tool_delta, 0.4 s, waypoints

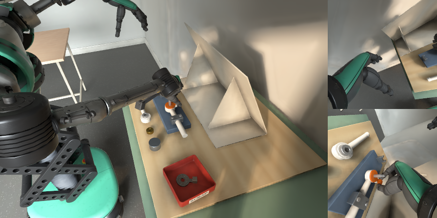R 30 467 559, 44 87 19, -34 -3 94, 7, tips 16 30 125, 16 59 126, 6 45 63, -10 43 56, -22 42 50. L -139 272 766, 0 100 0, -89 0 -46, 96, tips 15 12 123, 21 -106 124, 4 -106 125, -13 -107 122, -28 -104 102. Camera 533, -3 67 74, 100 5 0

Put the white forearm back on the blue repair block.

R480501466504534506513t499492500i499512500m500498509r500498508l501498507 L500500500
